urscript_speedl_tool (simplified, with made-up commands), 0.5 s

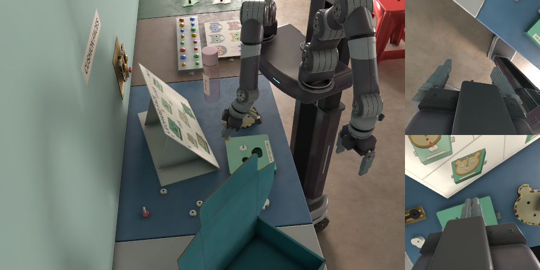R 18 1123 1145, -38 92 5, 7 -2 100, 6. L 403 966 843, 0 100 0, -44 0 90, 94. Base. Camera 1229, -5 70 71, 100 6 0

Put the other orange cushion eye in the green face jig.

right: speedl(in_tool([-0.130, -0.124, -0.040, 0.35, 0.01, -0.86]), a=5)
right: rq_move(255)
left: speedl(in_tool([-0.001, 0.000, 0.000, 0.00, 0.00, 0.00]), a=5)
left: rq_move(0)
set_base([0.000, 0.000, 0.000])
